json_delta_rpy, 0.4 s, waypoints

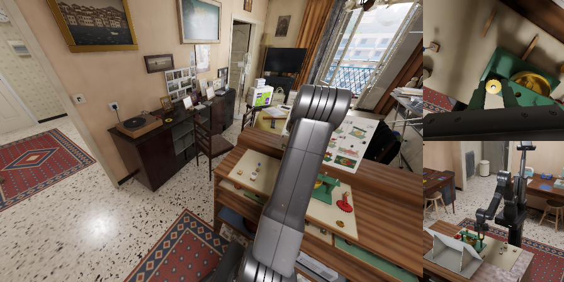R 631 2 135, 0 0 -100, 57 -82 0, 27. Base. Camera -95 50 687, 68 47 -57, 57 -82 0

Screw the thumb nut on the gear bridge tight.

{"arm": {"position": {"x": 0.0, "y": -0.1, "z": 0.4}, "rotation": {"roll": 0.0, "pitch": 0.2, "yaw": -14.4}, "grip": 0.14}}
